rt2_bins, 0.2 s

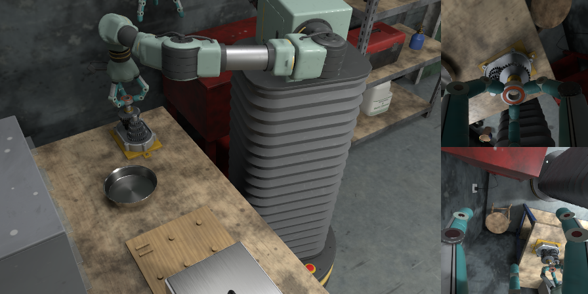R 388 -352 1187, 0 0 -100, 0 100 0, 142, tips 0 -82 147, 71 41 147, -71 41 147. L 547 -48 1039, 0 1 -100, 30 -95 0, 34, tips 0 24 132, 22 -13 132, -21 -13 132. Base. Camera 565 1104 1812, -20 -73 -65, -97 26 1

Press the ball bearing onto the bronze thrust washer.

0 128 128 128 128 128 128 0 128 128 128 128 128 128 128 128 128 129 128 128 128 128 128 221 128 128 128 128 128 128 128 128 128 128 128 128
